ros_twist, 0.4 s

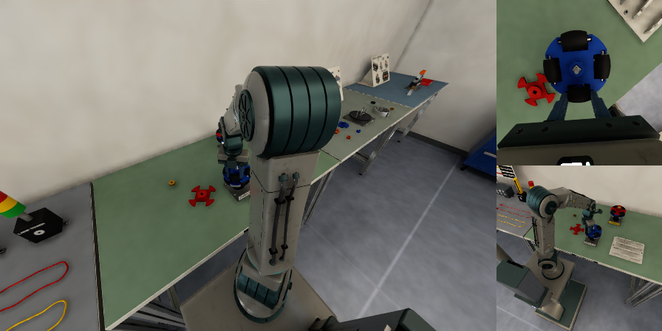R 402 -141 137, 1 0 -100, -70 -71 -1, 43. Base. Camera -10 100 633, 58 -44 -69, -60 -80 0

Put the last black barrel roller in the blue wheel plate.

twist: {linear: {x: 0.000, y: 0.000, z: -0.033}, angular: {x: 0.00, y: 0.00, z: 0.00}}
gripper: {position: 0.030}
cmd_vel: {linear: {x: 0.000, y: 0.000}, angular: {z: 0.000}}
